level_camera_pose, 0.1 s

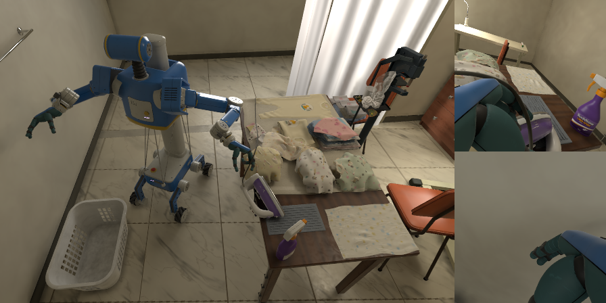R -866 814 881, 14 37 -92, -99 10 -11, 96, tips 15 -12 123, 21 106 124, 4 106 125. L 81 903 743, 6 50 -86, -100 1 -6, 34, tips 15 -13 125, 15 -81 125, 6 -44 74. Base. Camera 1837, 0 73 69, 100 0 0
R283703470514537408401510489096t500500500i500500500m500500500 L520726436506550414400501494034t500500500i500500500m500500500 B500500500

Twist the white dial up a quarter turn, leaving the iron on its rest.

L521726436505559419400500494035
